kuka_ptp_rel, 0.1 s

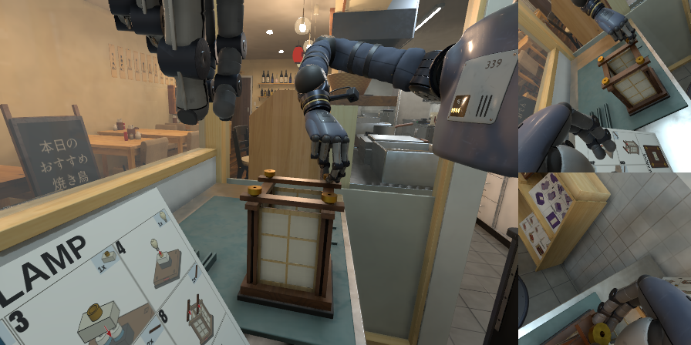R joints 112 39 -120 123 122 -37 -44, 357 -44 239, 1 0 -100, -27 96 -1, 17, tips 15 31 124, 24 63 125, 6 63 125, -10 42 56, -22 41 51. L joints 88 60 -65 72 119 -102 -69, 521 369 384, 0 0 -100, 0 100 0, 20, tips 15 -29 124, 24 -65 125, 6 -64 125, -10 -40 66, -21 -39 60. Torso joints 759. Base. Camera 482 520 380, 4 -97 -24, -100 -5 2

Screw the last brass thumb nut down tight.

R: PTP_REL {A1 2.19, A2 -1.10, A3 -2.71, A4 0.57, A5 -0.33, A6 2.66, A7 3.15}
R: GRIP(2.3)
L: PTP_REL {A1 -0.11, A2 0.03, A3 -0.02, A4 0.09, A5 -0.01, A6 0.12, A7 -0.02}
L: GRIP(20.4)
SET_torso({t1 1.0})
